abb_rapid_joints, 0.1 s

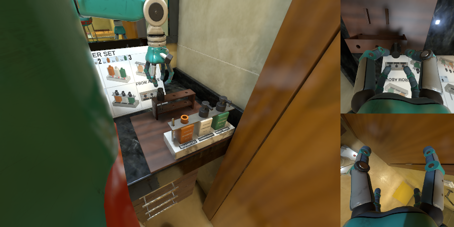R joints 85 140 -38 128 -52 87 -63, 236 -437 626, 56 -3 -83, -7 -100 -1, 126, tips 0 -73 123, 72 0 123, 0 72 123, -72 0 123. L joints 5 77 -16 108 73 -83 62, 340 506 188, 1 2 -100, -77 -64 -2, 48, tips 0 30 123, 30 0 123, 0 -31 124, -30 0 123. Torso joints 599. Base. Head 58 38. Camera 121 73 406, 42 67 -62, 85 -53 0
T_ROB_R: MoveAbsJ [85.3,139.6,-38.1,127.6,-52.1,87.3,-62.5], vmax, fine, tool0;
T_ROB_R: g_MoveTo 126.1;
T_ROB_R: Set_thumb [0.0,-72.5,123.2];
T_ROB_R: Set_index [72.4,0.0,123.3];
T_ROB_R: Set_middle [0.0,72.4,123.3];
T_ROB_R: Set_ring [-72.4,0.0,123.3];
T_ROB_L: MoveAbsJ [4.5,77.1,-15.7,107.8,73.1,-83.2,62.1], vmax, fine, tool0;
T_ROB_L: g_MoveTo 47.5;
T_ROB_L: Set_thumb [0.0,30.1,122.8];
T_ROB_L: Set_index [30.5,0.0,123.4];
T_ROB_L: Set_middle [0.0,-30.8,123.5];
T_ROB_L: Set_ring [-30.2,0.0,123.2];
Set_torso [599.4];
Set_base [0.0,0.0,0.0];
Set_head [58.0,38.2];

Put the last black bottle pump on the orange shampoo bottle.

T_ROB_L: MoveAbsJ [4.6,76.1,-16.8,107.0,71.3,-82.2,61.4], vmax, fine, tool0;
T_ROB_L: g_MoveTo 47.6;
T_ROB_L: Set_thumb [0.0,30.2,122.8];
T_ROB_L: Set_index [30.6,0.0,123.3];
T_ROB_L: Set_middle [0.0,-30.9,123.5];
T_ROB_L: Set_ring [-30.0,0.0,123.1];
Set_base [0.1,0.0,0.0];
